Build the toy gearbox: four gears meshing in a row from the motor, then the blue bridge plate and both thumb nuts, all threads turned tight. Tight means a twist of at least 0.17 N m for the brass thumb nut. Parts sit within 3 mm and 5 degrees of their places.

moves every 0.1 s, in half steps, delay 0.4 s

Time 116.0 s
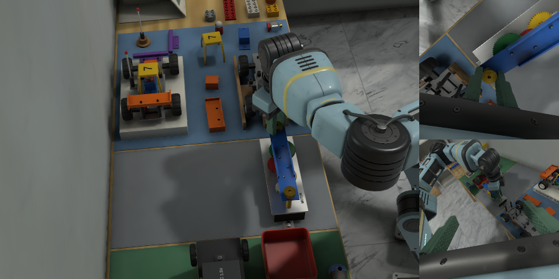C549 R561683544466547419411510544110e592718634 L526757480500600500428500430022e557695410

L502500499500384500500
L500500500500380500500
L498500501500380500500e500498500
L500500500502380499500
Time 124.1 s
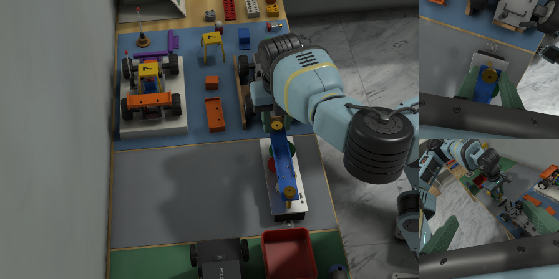C549 R561683544466547419411510544110e593718634 L526757480500600500597500524035e558691410

L500500500502380499500
L500500500502380499500e500500500
L500500500500380500500
L500500500500380500500
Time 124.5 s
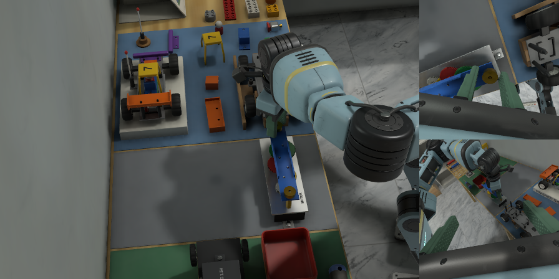C549 R561683544466547419411510544110e593718634 L526757480500600500543500590035e558689411

L500500500500380500500e501494502
L500500500500380500500
L500500500500388500477
L501498502500430500500e500498500
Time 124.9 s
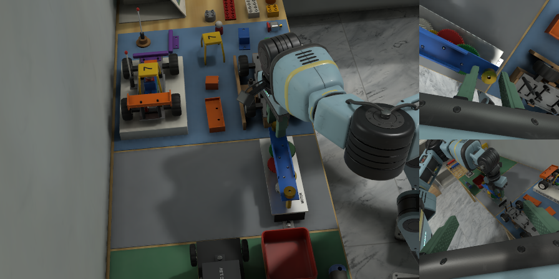C549 R561683544466547419411510544110e593718634 L526757480500600500457500590035e558688411

L500500500500474500500
L498500501
hold
hold
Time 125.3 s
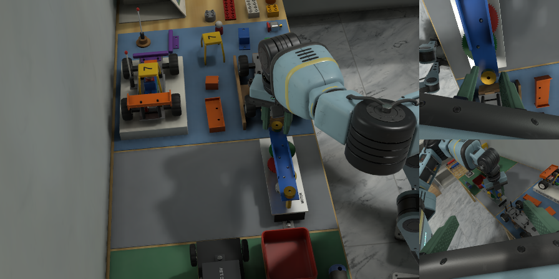C549 R561683544466547419411510544110e593718634 L526757480500600500403500526029e558686411

L498500501500550500500
L498500501500600500500
L498500501500620500500e499506498
L500500500500622500500
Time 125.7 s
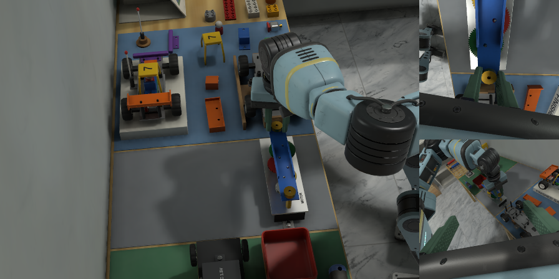C549 R561683544466547419411510544110e593718634 L526757479500600499401500514024e558687411

L500500500500622500500e499514496
L500500500500620500500
L500500500498620501500
L500500500498622501500e499508498
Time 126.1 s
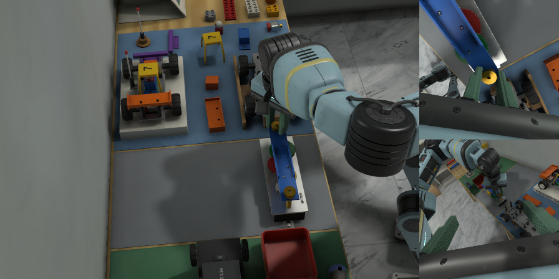C549 R561683544466547419411510544110e593718634 L526757480500600500432500574024e558687411

L500500500498622501500
L501500497498622501500
L501500497498618501500e499508498
L499500498498616501500
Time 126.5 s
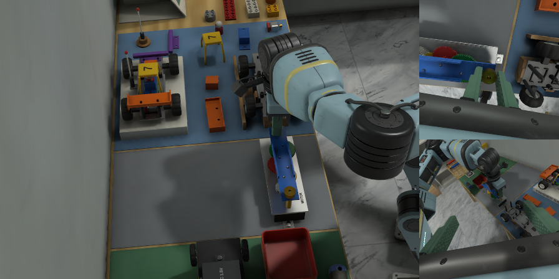C549 R561683544466547419411510544110e593718634 L526757480500600500515500599024e558688411

L499500498498616501500
L499500496498616501500e499508498
L499500496498616501500
L499500496499614503500
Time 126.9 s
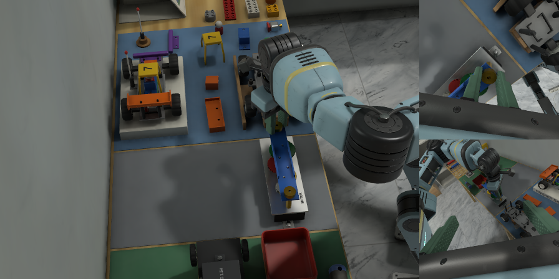C549 R561683544466547419411510544110e593718634 L526757480500600500580500560024e558690410

L499500496499614503500e501504497
L497500497499616503500
L497500497498616501500e499508498
L497500497499616503500
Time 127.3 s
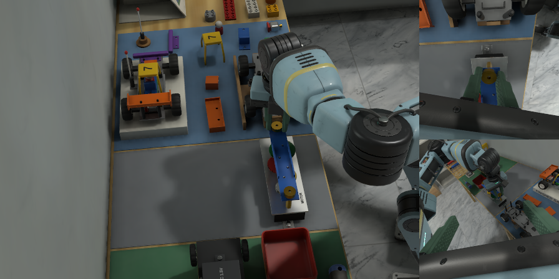C549 R561683544466547419411510544110e593718634 L526757480501600500595499468024e557692410

L497500497499616503500e501504497
L497500497498616501500
L495500498498614501500e499506498
L496500499498614501500
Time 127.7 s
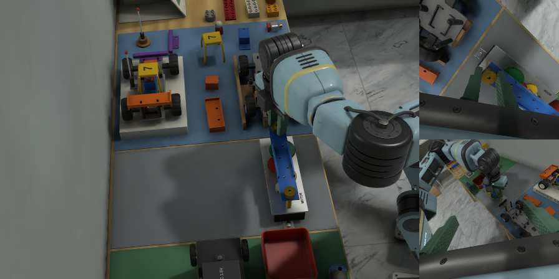C549 R561683544466547419411510544110e593718634 L526757480501600500539500408024e557693410

L496500499499598503500e498508501
L496500499501554502500
hold
L496500499501502502500
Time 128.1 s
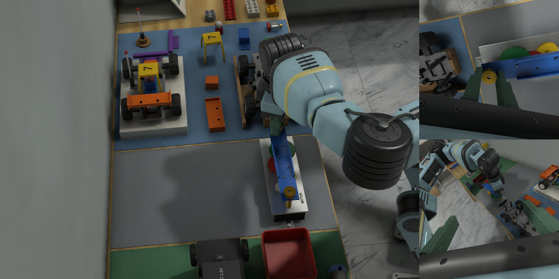C549 R561682544466547419411510544110e592718634 L526757480501600500456500410024e557694410

hold
hold
L500500500500500500500
hold
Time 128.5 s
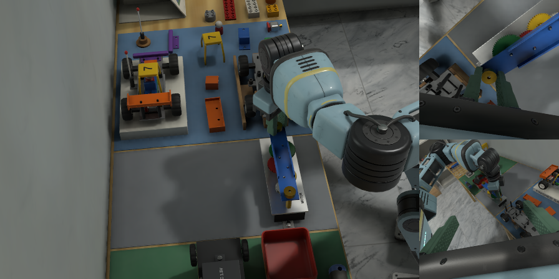C549 R561683544466547419411510544110e593718634 L526757480501600500428500430024e557695409

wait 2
L498500501500492500511
L496500501500480500500
L498500501500442500500
L500500500500402500500e500498500
L500498500500384500500
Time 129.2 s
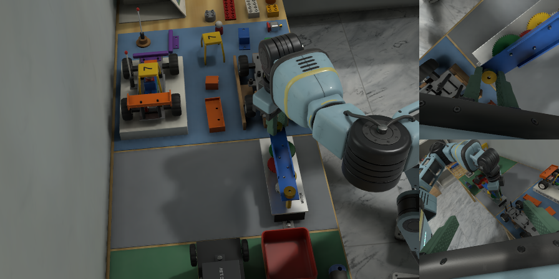C549 R561683544466547419411510544110e593718634 L526757480501600500428500431024e557695409

L500500500500380500500e500498500
L500500500500380500500
L500500500500380500500e500498500
L500500500500380500500
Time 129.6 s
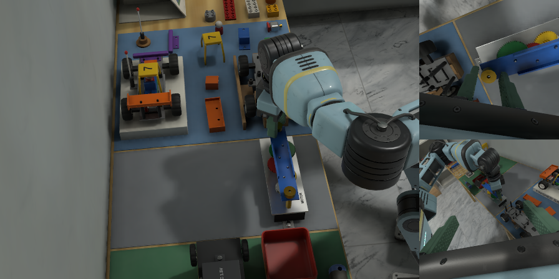C549 R561683544466547419411510544110e593718634 L526757480500600500461500408035e557694410

L500500500502380499500
L500500500503380501500e502496499
L500500500500380500500
L500500500500380500500e500500500
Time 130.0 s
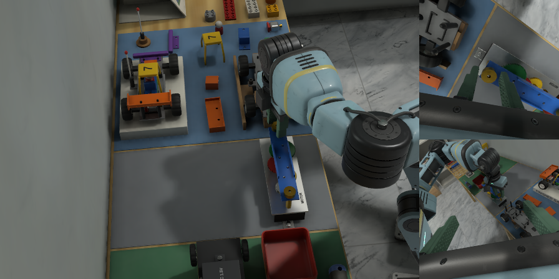C549 R561683544466547419411510544110e593718634 L526757480500600500547499412035e557693410

L500498500500380500500
L502502499502380499500
L500500500502380499500e501492502
L500500500500380500500
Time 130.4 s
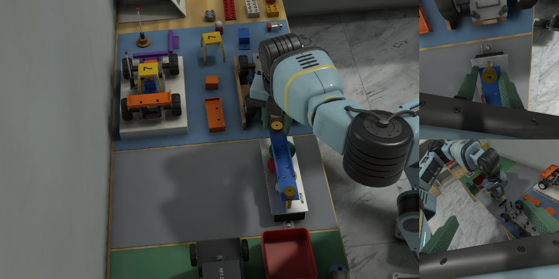C549 R561683544466547419411510544110e593718634 L526757480500600500595500470035e557692410

L500500500500380500500e500500500
L500500500500380500500
L500500500500380500500
L498498501500380500500e501490502
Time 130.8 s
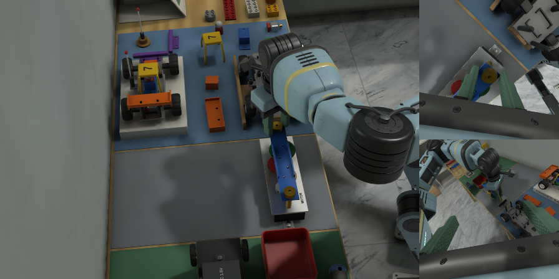C549 R561683544466547419411510544110e593718634 L526757480500600500577500563035e558690410

L500500500502380499500
L500500500502380499500e502494499
L500500500500378500500
L500500500500378500500e499498503
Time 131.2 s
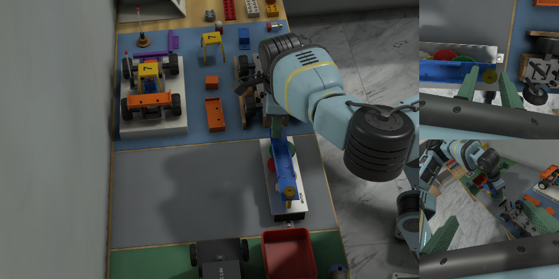C549 R561683544466547419411510544110e593718634 L526757480500600500500500600035e558689411

L500500500500388500477
L500500500500430500500
L500500500500474500500
hold
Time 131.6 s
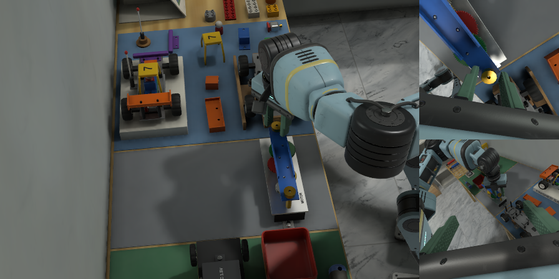C549 R561683544466547419411510544110e593718634 L526757480500600500422500563035e558687411

hold
hold
L498498501500550500500
L498498501500600500500e499508498
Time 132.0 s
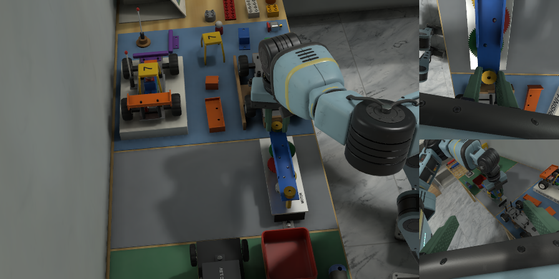C549 R561683544466547419411510544110e593718634 L526757480500600499401500514023e558687411

L498498501500620500500
L500498500500620500500e499508498
L500498500500620500500
L500498500498620501500e499508498
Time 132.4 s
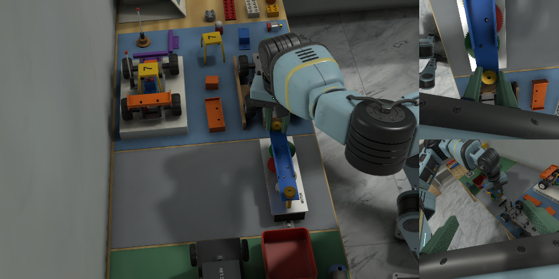C549 R561683544466547419411510544110e593718634 L526757480500600500407500537023e558686411

L500498500498620501500
L500498500500618500500e501508496
L500498500500616500500
L501498497500616500500e499510498
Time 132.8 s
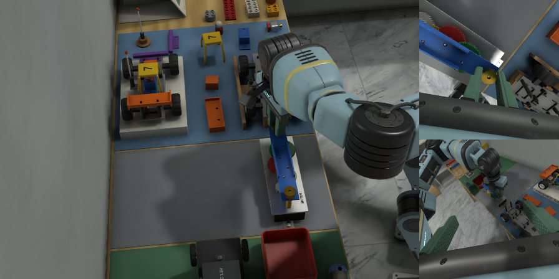C549 R561683544466547419411510544110e593718634 L526757480500600500470500596023e558688411

L501498497498616501500
L499498498498614501500
L499498498498616501500e499508498
L499498496498616501500
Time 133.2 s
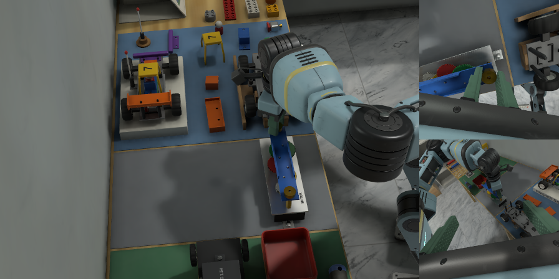C549 R561683544466547419411510544110e593718634 L526757480500600500544500590023e557690411

L499498496498614501500
L499498496499614503500e501502497
L499498496499616503500
L497498497498616501500e499508498
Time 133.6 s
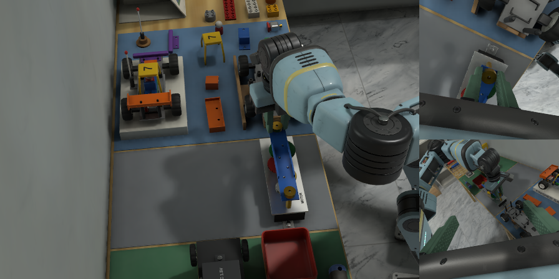C549 R561683544466547419411510544110e593718634 L526757480500600500599500515023e557691410

L497498499498616501500
L499498498500616500500
L499498498500616500500e501504497
L499498498498616501500
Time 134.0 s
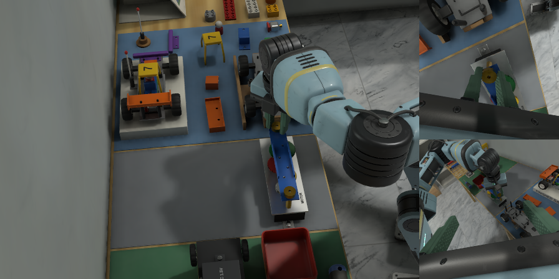C549 R561683544466547419411510544110e593718634 L526757480500600500576500436023e557692410

L499498498498614501500e499508498
L499498498498614501500
L499498498498606501500
L499498498498564501500
